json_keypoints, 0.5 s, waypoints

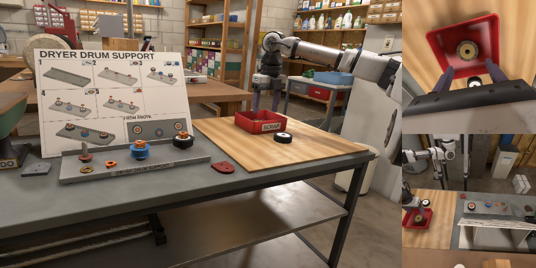R 768 -136 887, 0 0 -100, -2 -100 0, 73. Base. Camera 82 455 1105, 84 -42 -35, -43 -90 4
{"arm": {"points": [767.2, -135.6, 1007.4, 768.7, -89.5, 887.3, 766.6, -182.4, 887.6]}, "base": [0.0, 0.0, 0.000]}

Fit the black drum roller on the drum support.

{"arm": {"points": [672.4, -130.7, 993.8, 673.8, -81.1, 873.7, 671.6, -180.9, 874.0]}}
